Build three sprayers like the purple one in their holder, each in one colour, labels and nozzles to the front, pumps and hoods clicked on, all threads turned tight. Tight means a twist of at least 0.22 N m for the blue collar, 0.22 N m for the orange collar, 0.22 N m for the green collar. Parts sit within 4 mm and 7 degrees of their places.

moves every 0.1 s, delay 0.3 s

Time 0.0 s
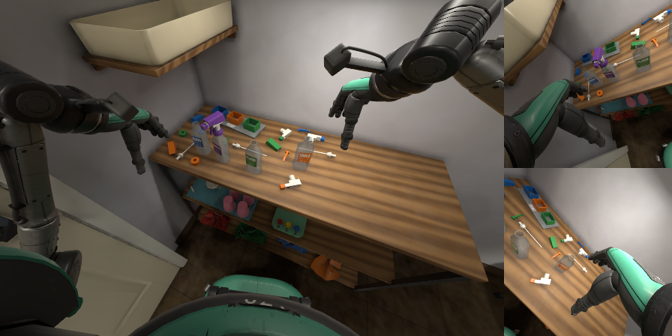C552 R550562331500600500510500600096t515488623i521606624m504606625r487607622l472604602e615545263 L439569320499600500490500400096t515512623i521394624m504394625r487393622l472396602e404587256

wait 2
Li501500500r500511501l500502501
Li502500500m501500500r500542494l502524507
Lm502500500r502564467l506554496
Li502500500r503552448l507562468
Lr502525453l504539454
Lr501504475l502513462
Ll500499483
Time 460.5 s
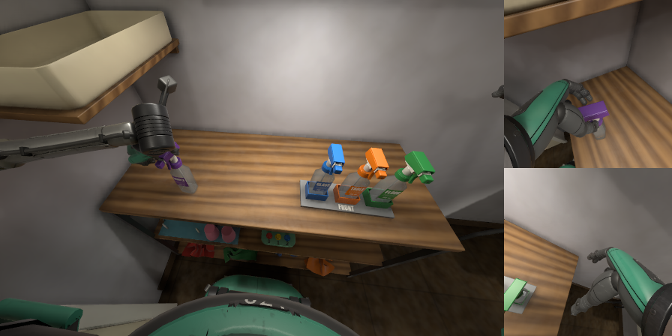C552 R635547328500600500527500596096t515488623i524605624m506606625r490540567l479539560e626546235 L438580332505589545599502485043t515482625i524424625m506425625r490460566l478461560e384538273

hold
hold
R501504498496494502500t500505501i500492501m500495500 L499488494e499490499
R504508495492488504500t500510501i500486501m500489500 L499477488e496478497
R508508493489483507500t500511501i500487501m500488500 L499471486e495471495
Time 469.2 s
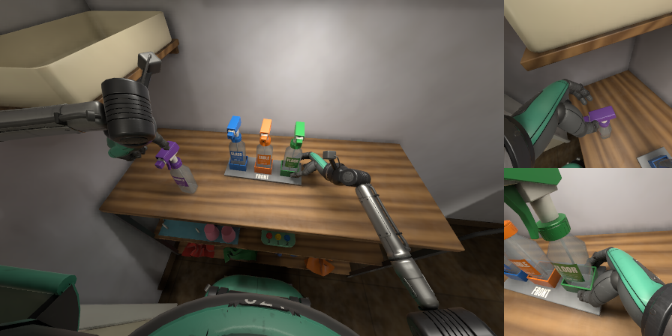C552 R534625352428567515521500598046t514516624i523576626m505577626r490543556l478542551e578598239 L437569326505589545599502485043t515482625i524424625m506425625r490460566l478461560e382527272

R459500518e489496522
R459500518e491493524
R460500518500502501500e489492526
R459500518e487491526
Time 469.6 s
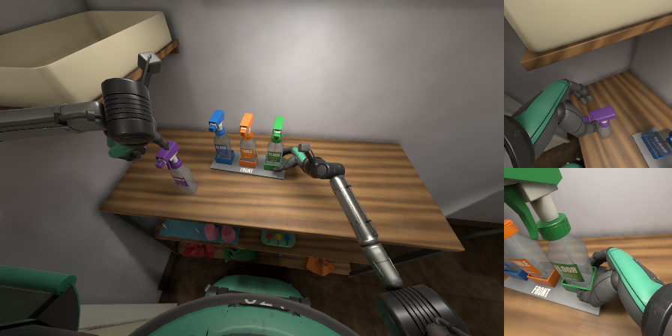C552 R519625359428567517523500597046t514516624i523576626m505577625r490543556l478542551e571598247 L438569326505589545599502485043t515482625i524424625m506425625r490460566l478461560e382527271

R459501517500503500500e485490526
R459501517e480489525
R459500518500502500500e472491522
R459500518e465491520
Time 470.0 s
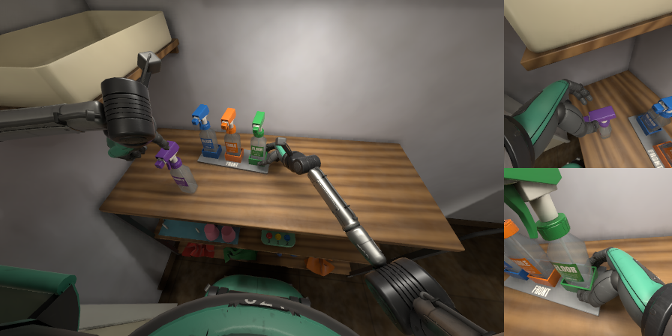C552 R504625366428567518524500597046t515515624i523576626m505577625r490543556l478542551e567594257 L437569326505589545599502485043t515482625i524424625m506425625r490460566l478461560e382527271

R458501518500502500500e463489519
R460501517500502500500e469484521
R463501515500502500500e475481523
R468501513499502500500e479480521
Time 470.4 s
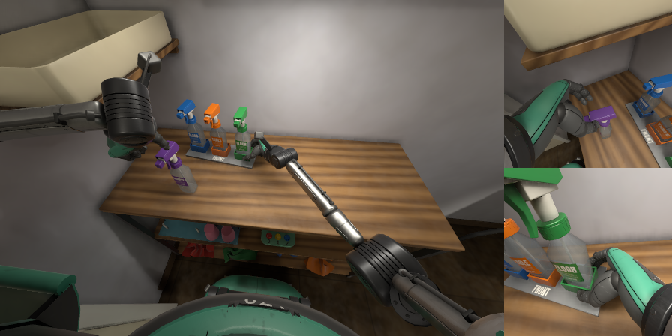C552 R489625373428567519525500597046t515515624i523576626m505577625r490543556l478542551e556589266 L437569326505589545599502485043t515482625i524424625m506425625r490460566l478461560e382527271

R472501511e480480519
R476501510e481481516
R479501509500502500500e482481514
R481501508e481482512
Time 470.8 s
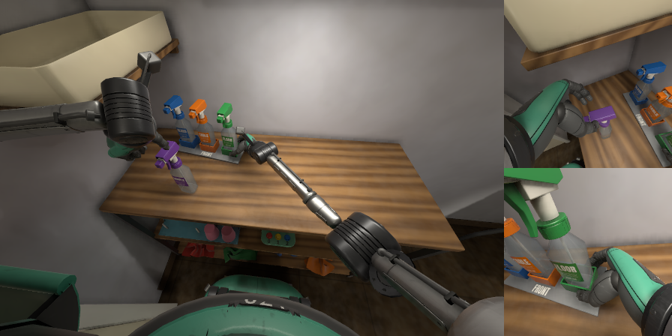C552 R476625378429567520527500596046t515515624i523576625m505576625r490543556l478542551e548582275 L437569326505589545599502485043t515482625i524424625m506425625r490460566l478461560e382527272

R482502507e480482510
R485501506
hold
hold
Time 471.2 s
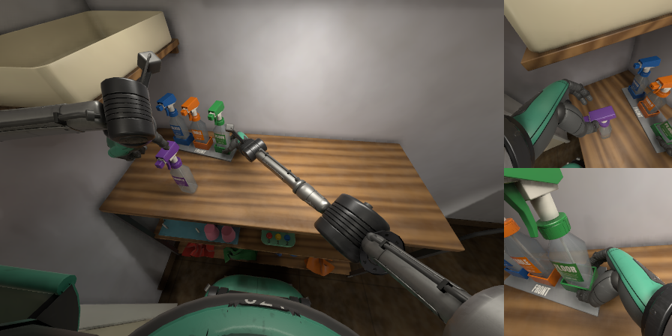C552 R469625382429567521528499596046t515515624i523576626m505576625r490543556l478542551e542575280 L437569326505589545599502485043t515482625i524424625m506425625r490460566l478461560e382527272

hold
hold
hold
Rt505535490i499481496m500483495
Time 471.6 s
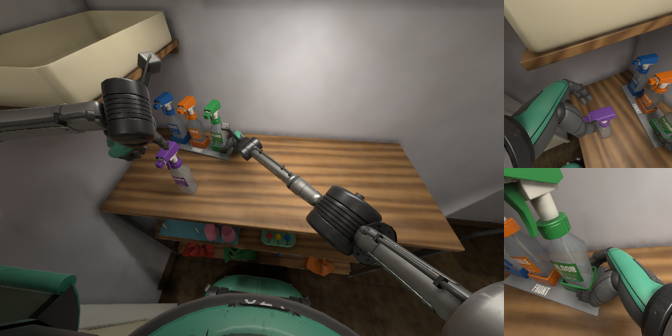C552 R466625383429567521528500596046t516515624i523576626m505576625r490543556l478542551e540573280 L438569326505589545599502485043t515482625i524424625m506425625r490460566l478461560e382527271

Rt502515498i499492499m500493498
Rt500499500i500501500m500501500
Rt500499500
R499501500t500499500i500502500m500502500
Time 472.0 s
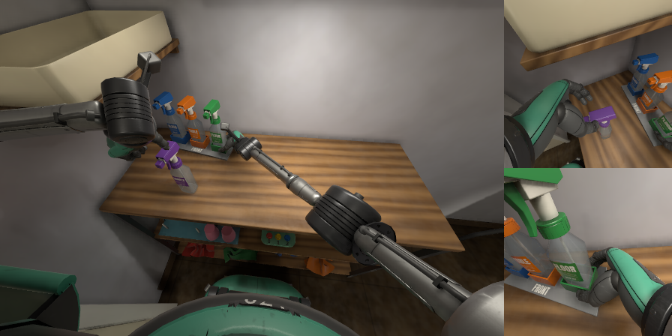C552 R466625383429567521528499596047t516515624i523577626m506577625r490543556l478542551e539573280 L438569326505589545599502485043t515482625i524424625m506425625r490460566l478461560e382527271

Rt500499500i500502500m500502500
Rt500496500i500504500m500504500
Rt500491500i500509500m500509500r500499502l501498503
Rt500490500i500511500m500511500r500498506l501498505
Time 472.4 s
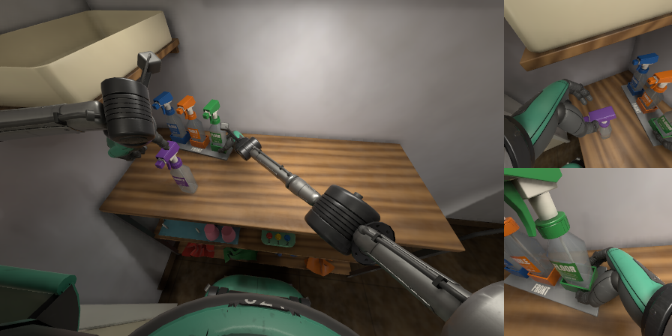C552 R466625383429567521529500596052t516512624i523579626m506579625r490543556l478542551e539573280 L438569326505589545599502485043t515482625i524424625m506425625r490460566l478461560e382527271

Rt499493500i500508500m501508500r500498504l500499504
Rt499498500r500499506l500499502
Rr500499505l500500502
Rt500501500
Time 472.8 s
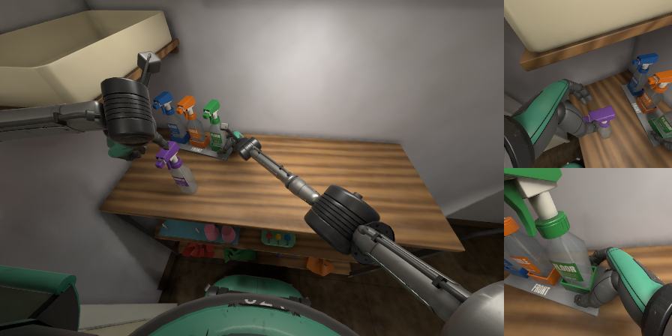C552 R466625383429567521529500596070t516504624i523589626m506589625r490541559l479540554e539573280 L438569326505589545599502485043t515482625i524424625m506425625r490460566l478461560e382527271

R507494498
R515486496r500500502l500500502e530509499
R522480494r500500501e542507501
R524478492e544503502
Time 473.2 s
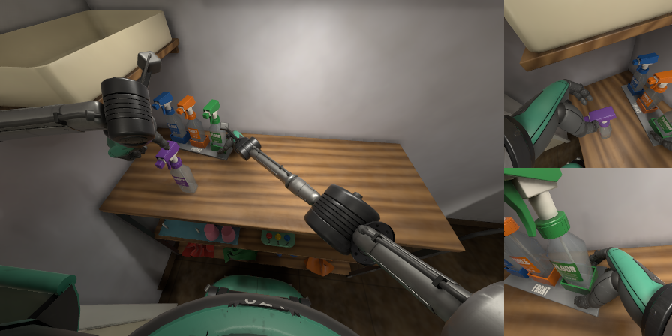C552 R467624382429567521529500596072t515503624i523590626m507590625r490540565l478540557e540574280 L438569326505589545599502485043t515482625i524424625m506425625r490460566l478461560e382527271

R526476490l501500501e543503499
R528473490e541502496
R526474491e535500495
R523478493e527498496
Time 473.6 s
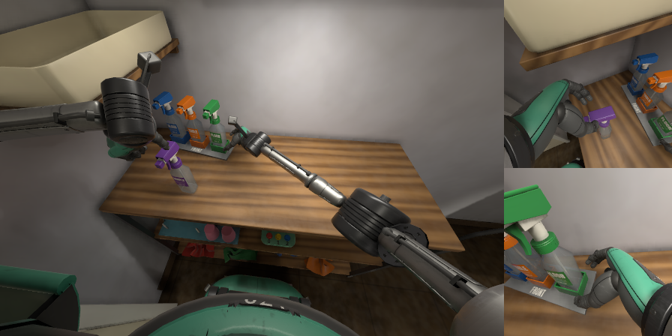C552 R476615380429567522529500596072t515503624i523590626m507590625r490540566l478539559e557576280 L438569326505589545599502485043t515482625i524424625m506425625r490460566l478461560e382527271

R514487496e516498497
Re507499499
R500499500
hold
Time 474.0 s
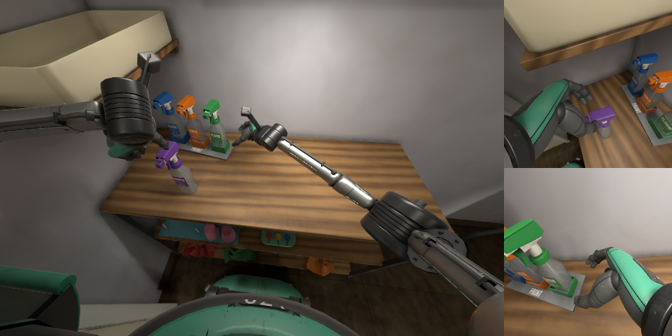C552 R485607377429567522529500596072t515503624i523590626m507590625r490540566l479539559e569576278 L438569326505589545599502485043t515482625i524424625m506425625r490460566l478461560e382527271

hold
hold
R510495499 L510490499e508485510
R520490498e509500498 L520481498e515470517
R527487497e524496495 L526473497e520461520
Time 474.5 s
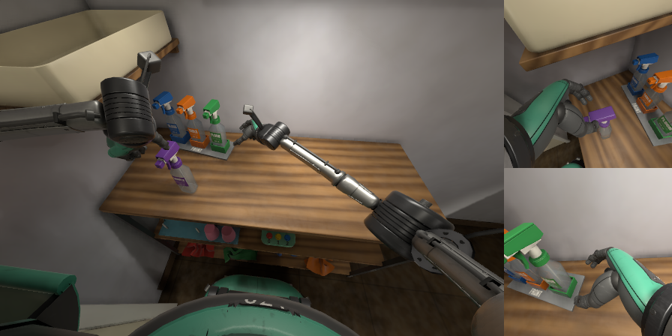C552 R486606377429567521529500596072t515503624i523590626m507590625r490540566l479539559e569576278 L438569326505589545599502485043t515482625i524424625m506425625r490460566l478461560e382527271

R528487496 L527473496e522462517
R526487497 L525475496e522467514
R520488498 L521477498e520474511
R511493498 L512487498500500500500e513484506
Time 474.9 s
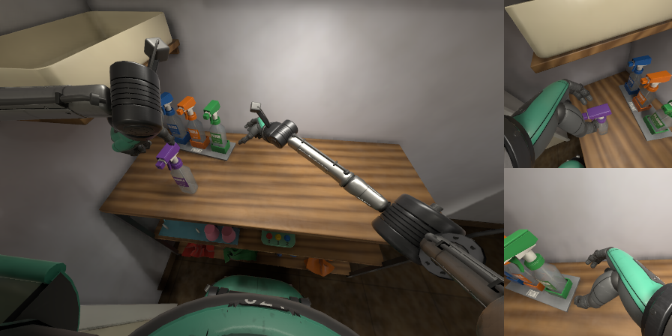C552 R492604376429567521529500596072t515503624i523590626m507590625r490540566l479539559e574576277 L444563325505589546599502485043t515482625i524424625m506425625r490460566l478461560e387517277

R504497499 L504495499
L500500500
hold
hold
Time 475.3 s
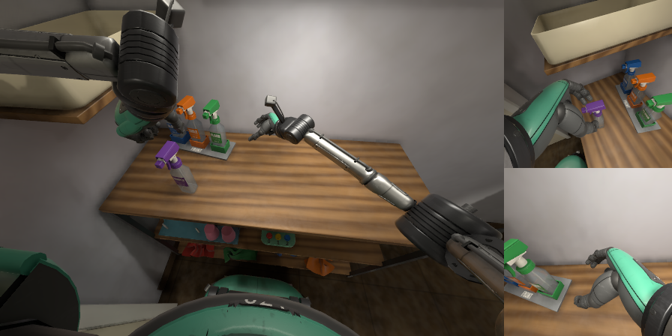C552 R500599375429567521529500596072t515503624i523590626m507590625r490540566l479539559e582573275 L452554324505589545599502485043t515482625i524424625m506425625r490460566l478461560e394506281

hold
hold
hold
hold
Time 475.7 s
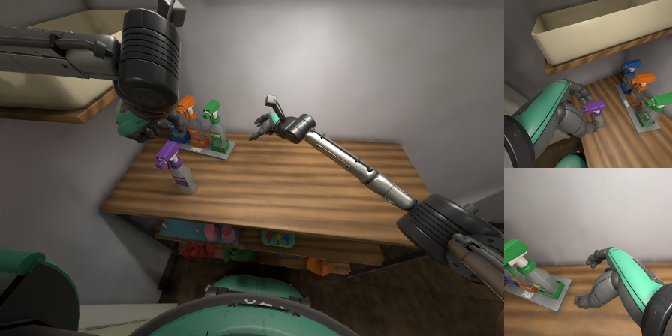C552 R501599375429567521529500596072t515503624i523590626m507590625r490540566l479539559e582573275 L453554324505589545599502485043t515482625i524424625m506425625r490460566l478461560e395506281

hold
hold
hold
hold
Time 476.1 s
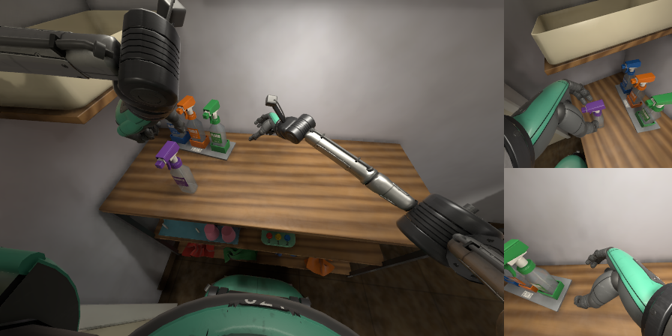C552 R501599375429567521529500596072t515503624i523590626m507590625r490540566l479539559e582573275 L453554324505589545599502485043t515482625i524424625m506425625r490460566l478461560e395506281

hold
hold
hold
hold
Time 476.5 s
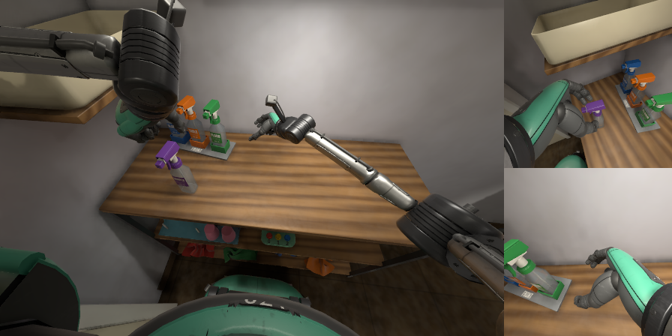C552 R501599375429567521529500596072t515503624i523590626m507590625r490540566l479539559e582573275 L453554324505589545599502485043t515482625i524424625m506425625r490460566l478461560e395506281

done
